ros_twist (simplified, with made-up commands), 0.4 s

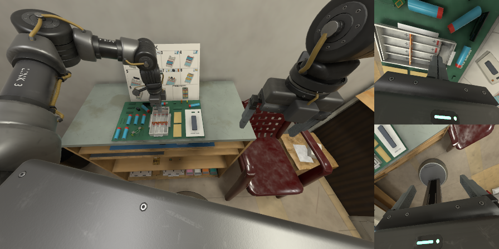R 337 -146 1171, 0 0 -100, 0 -100 0, 110. L 537 254 934, 0 0 -100, 97 25 0, 1. Base. Camera 121 15 1431, 57 12 -81, 21 -98 0

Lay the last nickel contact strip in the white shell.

right_twist: {linear: {x: 0.000, y: 0.000, z: 0.000}, angular: {x: 0.00, y: 0.00, z: 0.00}}
right_gripper: {position: 0.110}
left_twist: {linear: {x: 0.003, y: 0.002, z: -0.014}, angular: {x: 0.00, y: 0.00, z: 0.00}}
left_gripper: {position: 0.000}
cmd_vel: {linear: {x: 0.000, y: 0.000}, angular: {z: 0.000}}
